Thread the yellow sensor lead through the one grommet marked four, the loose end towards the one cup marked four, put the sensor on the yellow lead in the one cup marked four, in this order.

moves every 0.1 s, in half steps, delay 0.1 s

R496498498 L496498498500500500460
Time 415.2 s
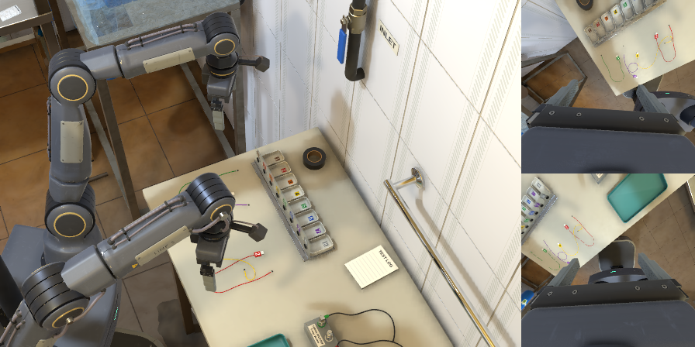C555 R470857447500600500481500402110e404813407 L471857547500600500481500402110e396808527

L499504488500492500460
L500516476501478503460
L505534453500458504500
L509552427500436504460
L510564409499420506460
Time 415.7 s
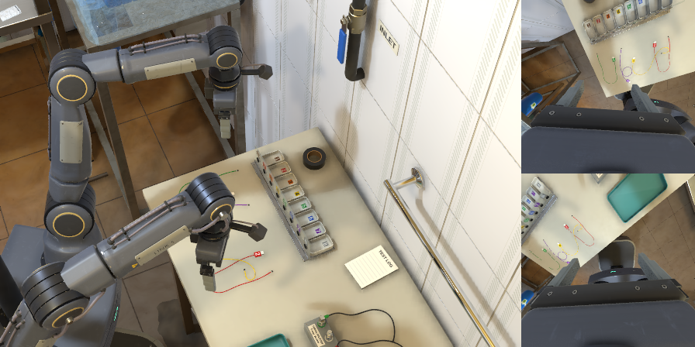C555 R470857447500600500481500402110e404813407 L473864537497600500512500401073e397808527

L509570402497412505460
R498500499 L512572401497410505467
L512574397495408506500
L514570398493410505500
L513570400494410504500
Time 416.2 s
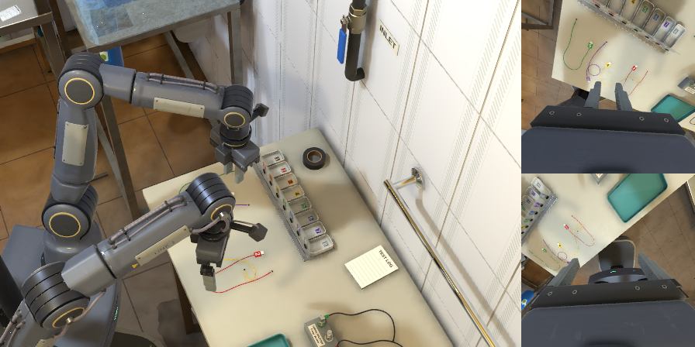C555 R470857447500600500481500402110e404813407 L477887508494599492586501449026e404809525

L515572399493408501500
L516572401491410500500
L516572406492414498500
L515572414494420499500
L512574428495432497500
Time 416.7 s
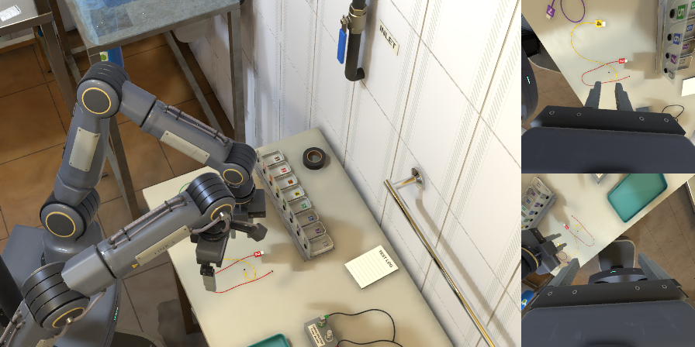C555 R470857447500600500481500402110e404813407 L481907483503599484597501526026e415811519

L510580447496446498500
L507574468499462497500
L503564484499478497500
L499548493499488497500
L499530497
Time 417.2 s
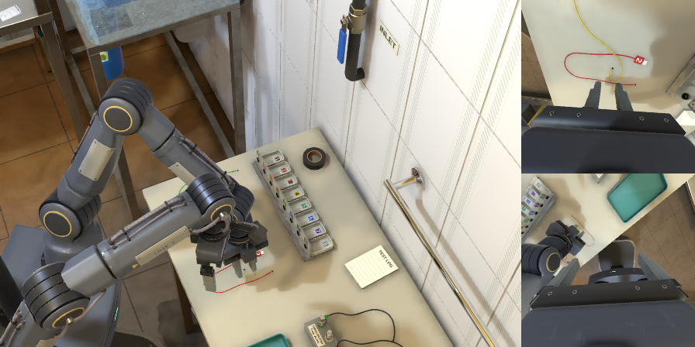C555 R470857447500600500481500402110e404813407 L482925476508598485587500550026e425814512

L498514499
hold
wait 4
L499496497
hold
hold
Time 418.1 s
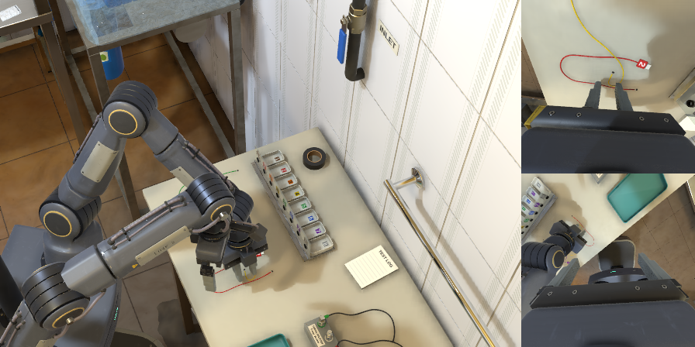C555 R470857447500600500481500402110e404813407 L483926476509598485587500549026e426815511

L498498499500500500484
L498502499
L497506501500502500500
L497510501
L498510499500502500500
L498508499
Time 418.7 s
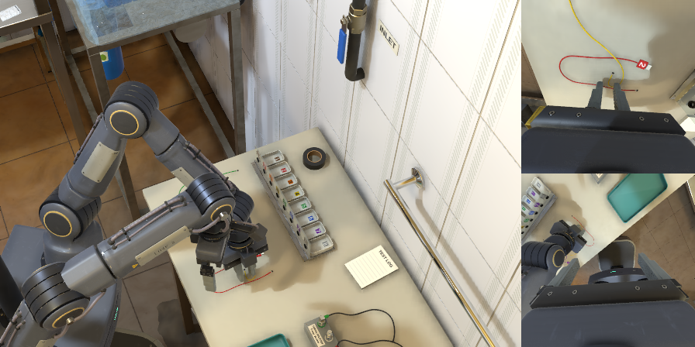C555 R470857447500600500481500402110e404813407 L482928476508598485588500548009e427815511

L500506500
L498504499
L498504499
L498504499
L498504499
